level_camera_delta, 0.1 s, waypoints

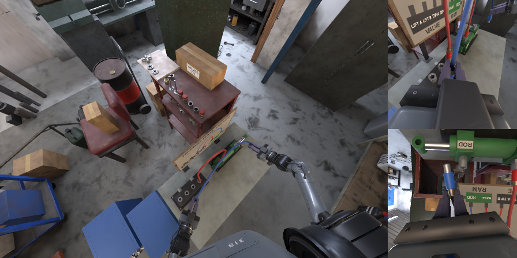R 382 829 272, -57 48 67, -67 21 -71, 14. L 8 831 -53, 33 42 84, 92 7 -39, 14. Base. Camera 1027, 0 90 43, 100 0 0

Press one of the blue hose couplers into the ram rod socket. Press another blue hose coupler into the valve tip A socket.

R477499510503511514486 L494498525511497492486 B500500500
